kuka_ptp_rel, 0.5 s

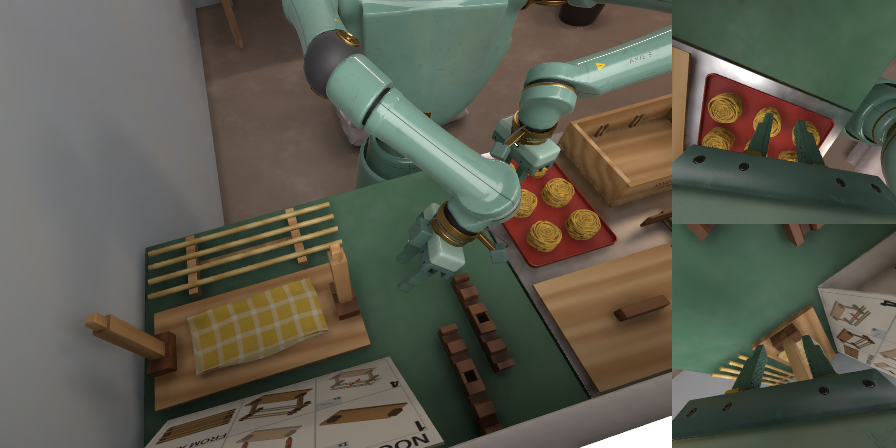R joints 112 -7 -122 56 -123 110 -61, 617 -77 133, 16 -50 -85, 98 -4 21, 50. L joints 118 40 -114 127 115 -85 45, 407 149 117, 2 -1 -100, -90 -43 -1, 30. Torso joints 238. Base. Camera 891 -143 731, -53 -8 -84, -2 100 -9

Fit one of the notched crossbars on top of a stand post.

R: PTP_REL {A1 -3.81, A2 2.34, A3 8.93, A4 -0.67, A5 -0.47, A6 -7.27, A7 19.41}
